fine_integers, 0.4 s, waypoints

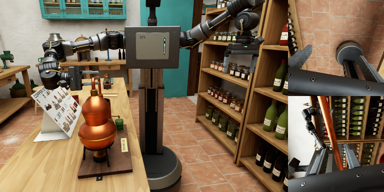R 490 -277 351, -18 98 0, 19 3 -98, 40. L 498 389 388, 0 0 -100, 0 -100 0, 110. Base. Camera 1314 -31 542, -95 -2 -33, -2 100 -1
49039,-27683,35147,-15440,-2946,-160,4000,49831,38942,38756,-31415,1,1,11000,0,0,0

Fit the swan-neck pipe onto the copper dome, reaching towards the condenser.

49880,-32482,35224,-15440,-2958,-155,4000,49837,38933,38760,-31415,1,-3,11000,5,0,-1
